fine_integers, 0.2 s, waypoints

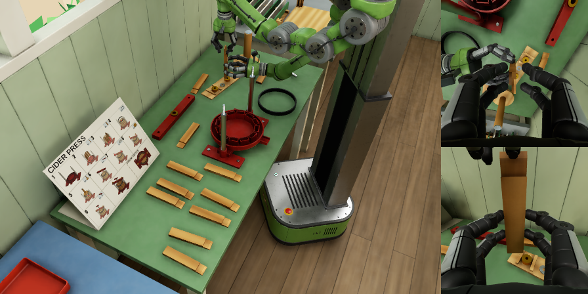R 415 -270 196, 94 -34 -1, -34 -94 1, 27, tips 18 -21 146, 18 22 146, -18 22 146, -18 -21 146. L 432 -257 297, 0 0 -100, 94 -34 0, 21, tips 18 19 147, 18 -18 146, -18 -18 146, -18 18 146. Base. Camera 689 1178 1228, -11 -67 -73, -99 16 0
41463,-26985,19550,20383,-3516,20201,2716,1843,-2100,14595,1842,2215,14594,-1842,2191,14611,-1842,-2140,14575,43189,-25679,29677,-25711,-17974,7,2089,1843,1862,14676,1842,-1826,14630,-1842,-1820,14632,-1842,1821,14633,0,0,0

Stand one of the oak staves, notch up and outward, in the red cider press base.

41472,-27000,19554,20381,-3517,20202,1230,1843,-1222,14323,1842,945,14220,-1842,932,14217,-1842,-975,14209,43123,-25666,28487,-25718,-17990,3,1363,1842,1362,14676,1842,-1426,14630,-1842,-1420,14632,-1842,1421,14633,0,24,0
